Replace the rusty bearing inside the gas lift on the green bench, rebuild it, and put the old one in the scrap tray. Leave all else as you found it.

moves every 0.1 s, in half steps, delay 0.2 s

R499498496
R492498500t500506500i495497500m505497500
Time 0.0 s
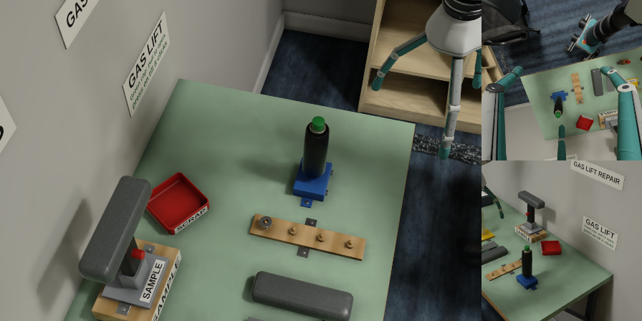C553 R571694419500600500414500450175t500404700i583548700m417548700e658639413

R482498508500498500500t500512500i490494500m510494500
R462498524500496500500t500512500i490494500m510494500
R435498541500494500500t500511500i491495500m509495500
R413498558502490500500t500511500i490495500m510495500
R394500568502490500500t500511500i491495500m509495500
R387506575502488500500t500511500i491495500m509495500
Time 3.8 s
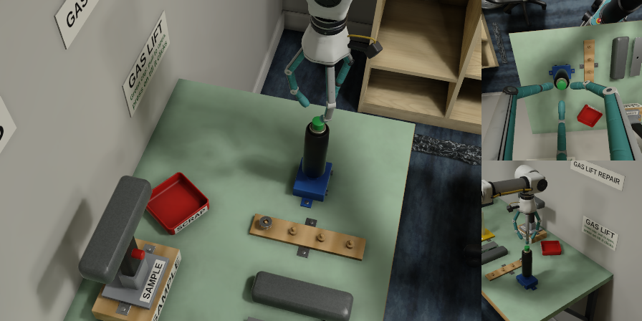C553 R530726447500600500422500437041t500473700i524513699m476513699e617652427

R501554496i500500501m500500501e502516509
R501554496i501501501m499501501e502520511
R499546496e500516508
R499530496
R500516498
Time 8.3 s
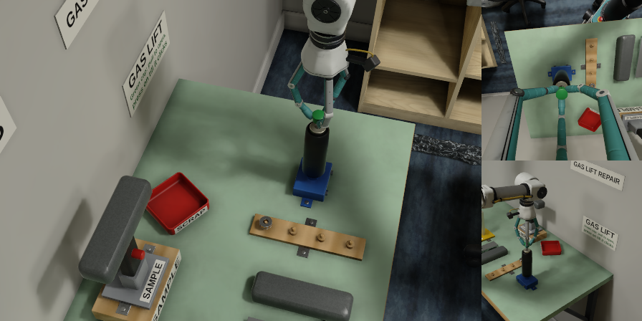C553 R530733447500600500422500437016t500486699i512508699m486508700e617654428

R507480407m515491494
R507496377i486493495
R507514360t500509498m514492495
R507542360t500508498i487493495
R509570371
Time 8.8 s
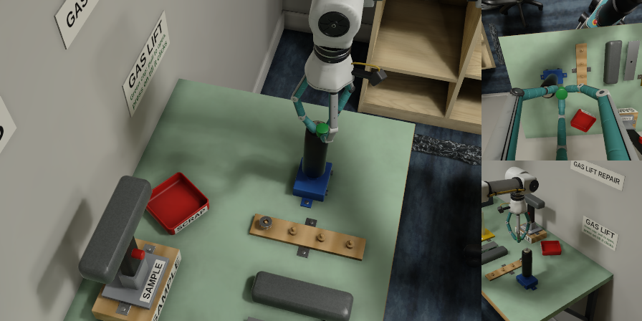C553 R531731431500600501422501437017t500486699i512508699m487508700e619649426

R507600397e484514507
R505622423e474530515
R503638451e469540520
R502646472e466554525
R501644486
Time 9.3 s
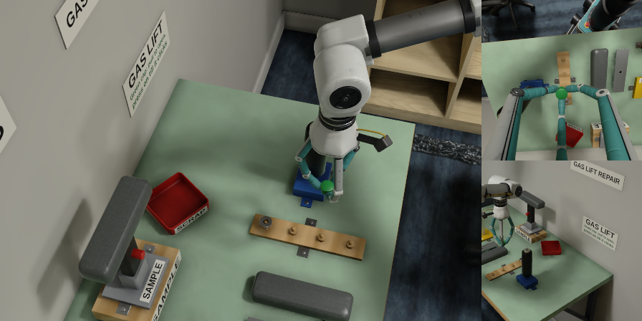C553 R532750411501600501422501437017t500485699i512507699m487508700e615651427

R500634492
R501608496
R501578496
R501544496
hold
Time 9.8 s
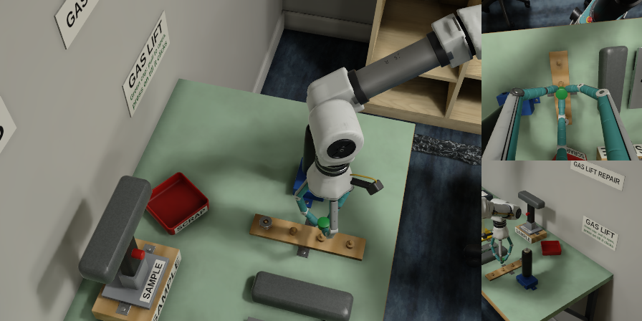C553 R532775410501600500422501437017t500485699i512507699m487508700e608662431

hold
hold
hold
R498506500
R498514502
R500522502
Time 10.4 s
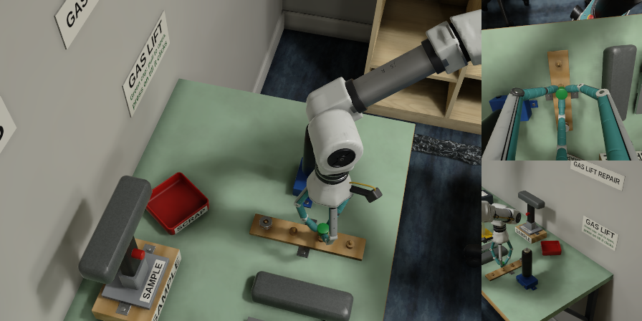C553 R532778410500600500422500437017t500485699i512507699m487508700e608663431

R500524502
R500524500
R498520500
R498514498
hold
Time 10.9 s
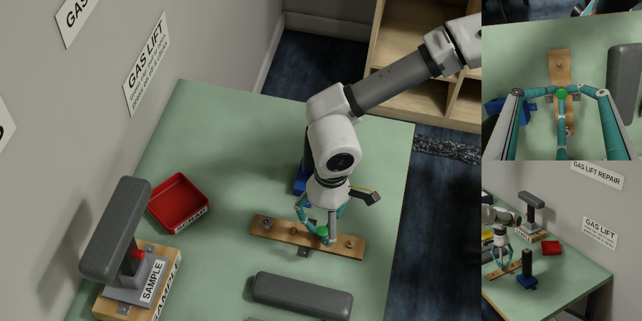C553 R532782411500600500422500437017t500485699i512507699m487508700e606666432

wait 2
Rt500504499i494497498m507496498
Rt500499500i500500501m501500500
Ri501500500m499500500
Rt500499500i501501500m499501500
Rt500498500i501501499m498501500
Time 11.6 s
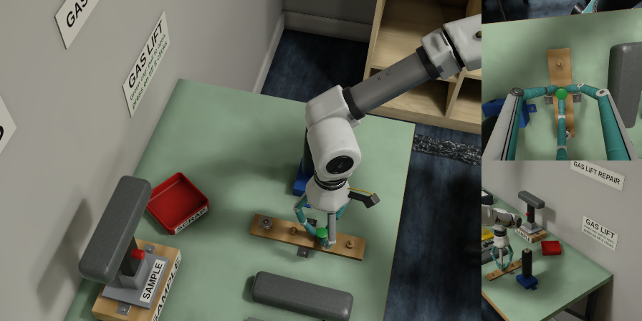C553 R532783411500600500422500437020t500484699i514508700m486508700e606666432

Rt500497500i502502500m498501500
Rt500494500i506503500m495503500
hold
Ri504502500
hold
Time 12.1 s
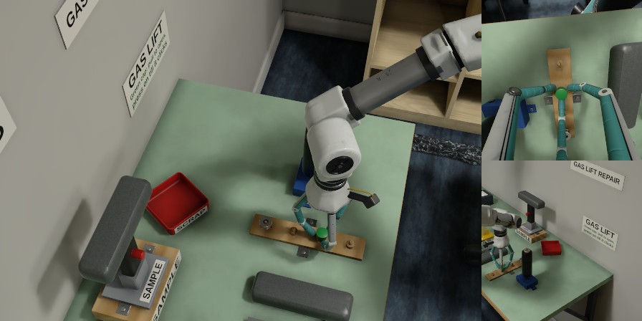C553 R532784410500600500422500437032t500478699i519511700m481511700e606666432

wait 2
R498484498
R498466498
R498432498
R500402498
R500376498
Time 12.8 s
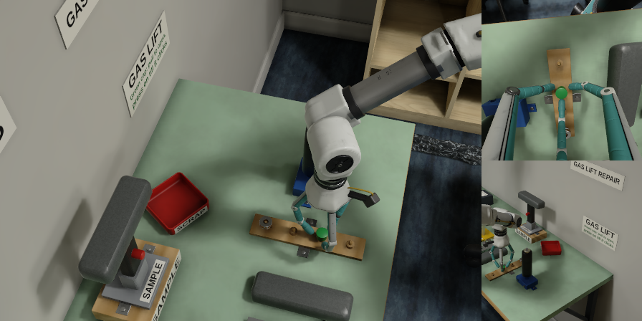C553 R532781410500600500422500437034t500477699i520512700m480512700e607664431

R500362498
R500354502500500500500e542440477
R497352512t500497500i502501500m498501499e540444476
R497356532t500492500i507504500m493504499e538452478
R496366554t500487500i511507500m489507500
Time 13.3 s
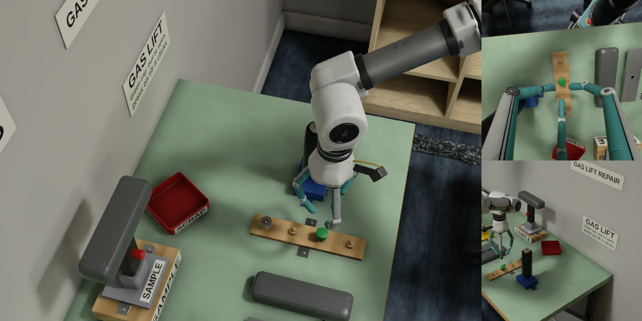C553 R532757411500600500422500437034t500477699i520512700m480512700e615653427

R493390585t500489500i510506500m490506500
R492412609
R492442627
R492470636t500499500
R493508623m499500500
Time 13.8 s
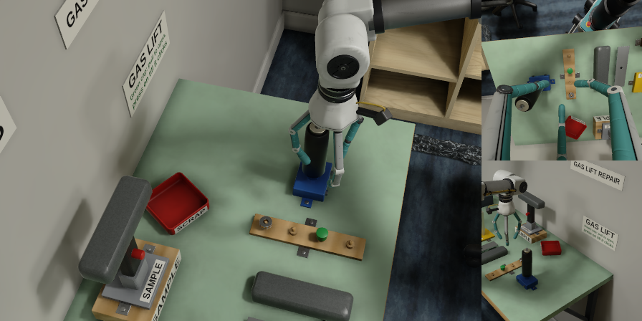C553 R531734425500600500422500437062t500462699i533519700m468519699e619649426

R493542603
R496566565
R496576534
R500568510
R500552500
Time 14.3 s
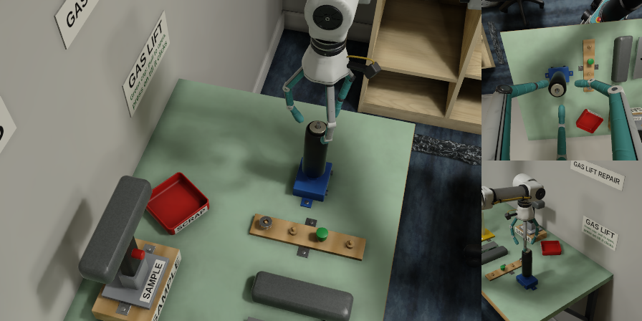C553 R530738447500600499422500437063t500462699i533519700m467519699e617657430

R499530496
R499514496
hold
Rt500503500i497498500m502499500
Rt500505500i496497500m504498500
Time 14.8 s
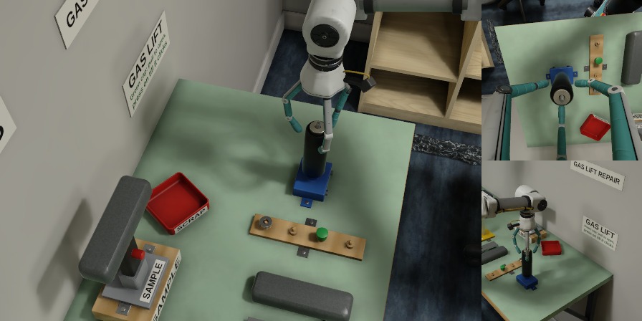C553 R530747448500600500422500437063t500462699i533519700m467519699e617660431

Rt500505500i496497500m504498500
Rt500505500i495497500m504498500
Rt500505500i495498500m504498500
Rt500505500i495498500m504498500
Rt500505500i499500500m504498500
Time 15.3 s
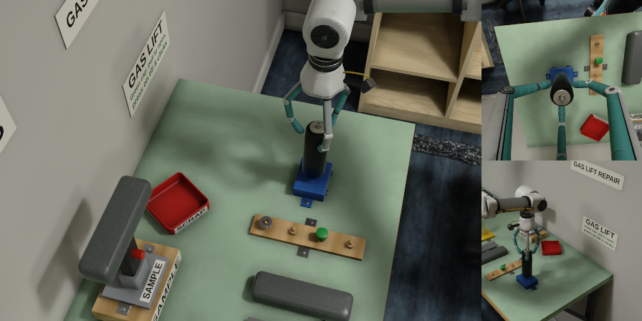C553 R530747448500600500422500437051t500469699i527515700m471517699e617660431

Rt500499500m500499500
Rt500505499i492495498m506496499
Rt500511497i485491495m513492496
Rt500515496i481489494m518490495
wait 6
R499484496
R499470496e499486494
R498446498
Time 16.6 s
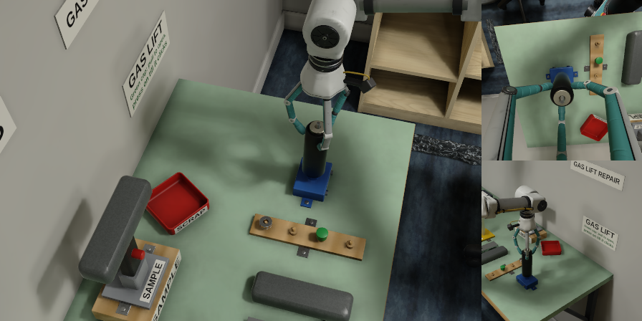C553 R530747448500600500422500437044t500473699i525514699m475515699e617660431

R499422496
R499394496
R499376496
R499362496
R499360496m518491495
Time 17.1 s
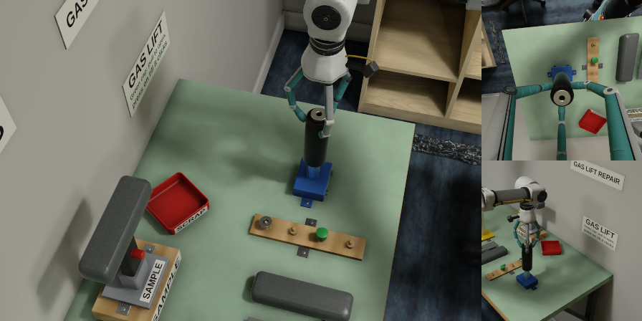C553 R530732448500600500422500437044t500473699i525514699m475515699e617654428

R501358496
R508364500
R539386511
R573416521e554476490
R607456534e588490501
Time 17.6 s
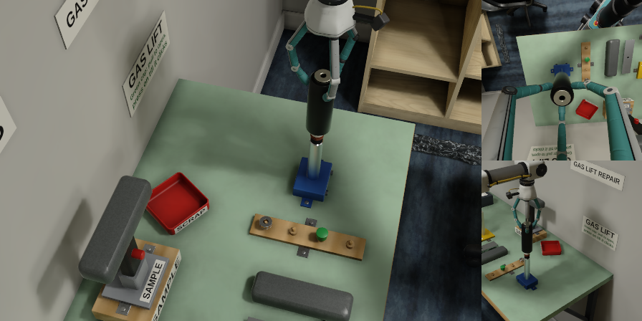C553 R531706448500600500422500437044t500473699i525514699m475515699e616645423

R624490540e607504508
R618534539e607524516
R601570533e596538520
R569604522e572548524
R539624511e549552527
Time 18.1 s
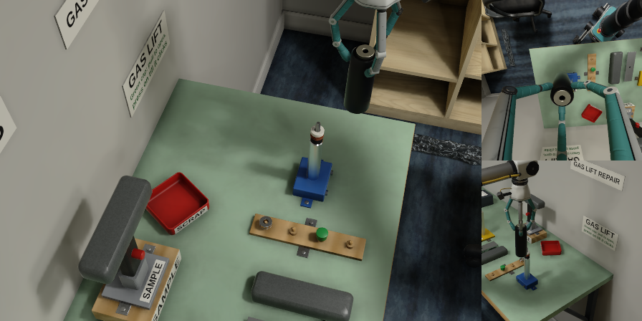C553 R553706456500600500422500437044t500473699i525514699m475515699e636646424

R516636502e526552528
R505638497
R501640496
R501640496
R499632496
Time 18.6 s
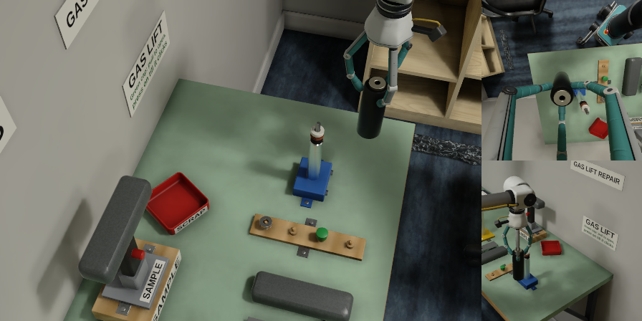C553 R558732458500600500422500437044t500473699i525514699m475515699e642656429

R499620496
R499594496
R499568496e502548519
R499542496e505542515
R499528496t500509498i486493496m514493496e504532511
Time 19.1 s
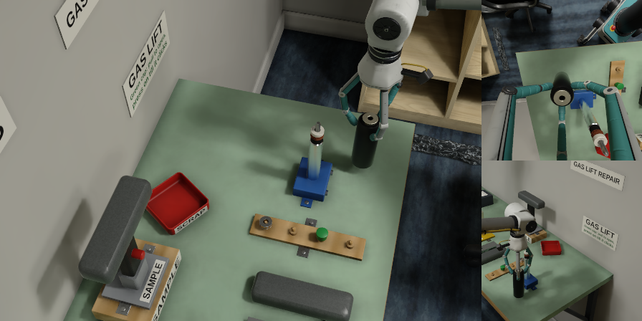C553 R558756458500600500422500437044t500473699i525514699m475515699e642665434

R501516496t500503499i495498499m505498499
Rt500499500i501500500m499500500
Rt500499500i501500500m499501500
Rt500498500i501501500m499501500
Rt500498500i502501500m498501500
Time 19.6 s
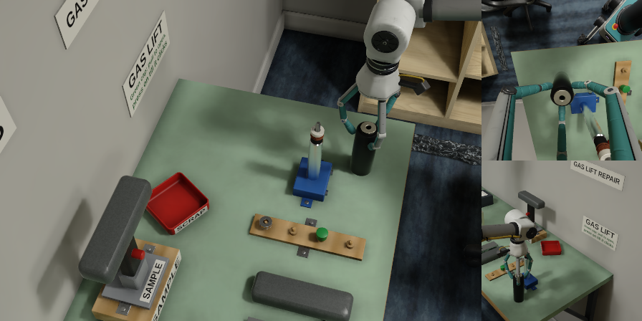C553 R558760458500600500422500437048t500471699i527515700m473516700e642669435

R498498498t500494500i504503500m495502500
Rt500493500i505503500m495502500
Rt500495500
hold
hold
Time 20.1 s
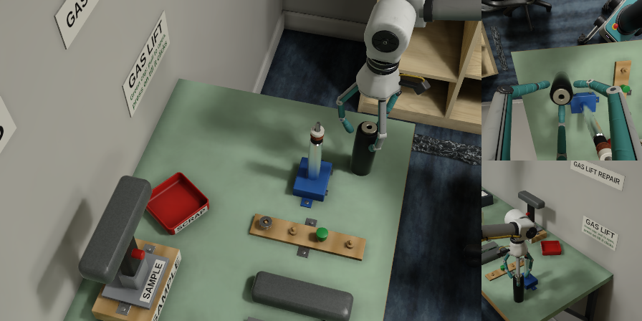C553 R558760458500600500422500437061t500463699i532518700m468518700e642669435

hold
R500486498
R500470498
R498440498
R497412495
R491386494
R482374490t500502501i497498500m503499500
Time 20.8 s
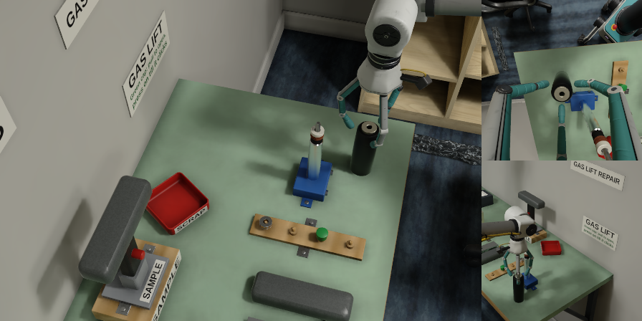C553 R558753458500600500422500437061t500463699i532519700m468518700e643667434

R455384480t500508501i493496500m507496500
R425402469t500502500i499499500m501499500e431454487
R396436460t500506498i493496498m507496498
R381466455t500503500i498499500m502499500
R381500455t500504500i496498500m504498500
